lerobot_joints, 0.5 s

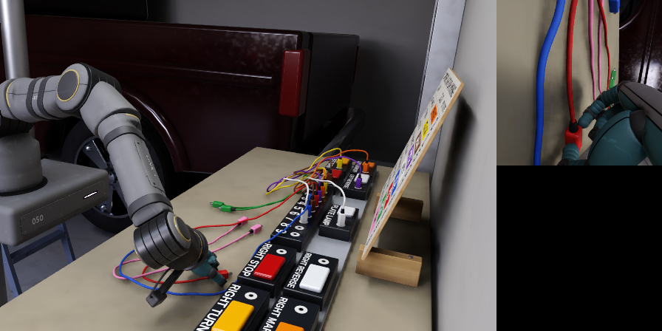R joints 5 69 -26 64 -105 -92 -18, 563 -10 6, 53 48 -70, -67 74 1, 11, tips 14 23 91, 15 57 92, 5 36 62. Torso joints 564. Base. Camera 834 -661 432, -32 90 -29, 93 35 6
{"j1.pos": 5.2, "j2.pos": 69.3, "j3.pos": -25.8, "j4.pos": 64.2, "j5.pos": -104.9, "j6.pos": -91.8, "j7.pos": -17.5, "grip.pos": 14, "thumb_x.pos": 14.4, "thumb_y.pos": 22.6, "thumb_z.pos": 90.6, "index_x.pos": 14.6, "index_y.pos": 56.7, "index_z.pos": 91.8, "middle_x.pos": 5.4, "middle_y.pos": 36.4, "middle_z.pos": 62.5, "t1.pos": 564.0, "forward.pos": 0.0, "left.pos": 0.0, "turn_left.pos": 0.0}

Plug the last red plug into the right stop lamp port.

{"j1.pos": 5.3, "j2.pos": 69.8, "j3.pos": -25.7, "j4.pos": 64.0, "j5.pos": -104.8, "j6.pos": -91.5, "j7.pos": -17.9, "grip.pos": 5, "thumb_x.pos": 14.5, "thumb_y.pos": 27.8, "thumb_z.pos": 90.6, "index_x.pos": 14.6, "index_y.pos": 51.7, "index_z.pos": 91.8, "middle_x.pos": 5.4, "middle_y.pos": 37.1, "middle_z.pos": 62.7, "t1.pos": 564.0, "forward.pos": 0.0, "left.pos": -0.1, "turn_left.pos": 0.0}
